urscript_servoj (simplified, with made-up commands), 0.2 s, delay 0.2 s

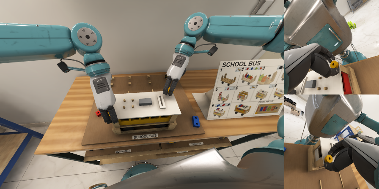R joints 122 57 -112 106 141 -81 -86, 382 -219 190, -2 2 -100, -61 79 3, 32, tips 15 24 124, 24 70 125, 6 70 126. L joints 117 17 -103 97 145 -85 -98, 337 38 189, -3 1 -100, 98 18 -2, 31, tips 15 -24 124, 24 -70 126, 6 -70 126. Torso joints 284. Base. Head -16 50. Camera 151 -22 485, 62 -18 -77, -28 -96 0
right: servoj([2.1318, 0.9876, -1.9483, 1.8450, 2.4587, -1.4119, -1.5010])
right: rq_move(171)
right: set_thumb([0.015, 0.024, 0.124])
right: set_index([0.024, 0.070, 0.125])
right: set_middle([0.006, 0.070, 0.126])
left: servoj([2.0356, 0.2983, -1.8058, 1.6913, 2.5320, -1.4851, -1.7168])
left: rq_move(173)
left: set_thumb([0.015, -0.024, 0.124])
left: set_index([0.024, -0.070, 0.126])
left: set_middle([0.006, -0.070, 0.126])
set_torso([0.284])
set_base([0.000, 0.000, 0.0000])
set_head([-0.2856, 0.8728])

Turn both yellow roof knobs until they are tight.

right: servoj([2.0562, 0.7174, -1.8745, 1.7149, 2.3805, -1.8190, -2.0946])
right: set_thumb([0.015, 0.023, 0.124])
left: servoj([2.1647, 0.5613, -1.9262, 1.9987, 2.4869, -0.9366, -1.0948])
left: rq_move(174)
left: set_thumb([0.016, -0.024, 0.124])
left: set_index([0.023, -0.070, 0.126])
set_base([0.000, 0.000, 0.0001])
set_head([-0.2832, 0.8717])
